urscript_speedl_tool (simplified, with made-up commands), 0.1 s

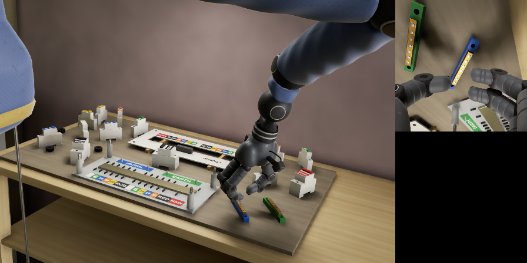R 157 536 1056, -16 97 18, -84 -4 -55, 25, tips 0 -26 158, 15 22 160, -15 21 160. Base. Camera 598, 3 33 94, 100 -8 0

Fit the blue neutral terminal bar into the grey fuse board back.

speedl(in_tool([0.004, 0.003, -0.003, 0.20, 0.38, 0.60]), a=5)
rq_move(220)
set_thumb([0.000, 0.000, 0.000])
set_index([0.000, -0.019, -0.012])
set_middle([0.000, 0.000, 0.000])
set_base([0.000, 0.000, 0.00])
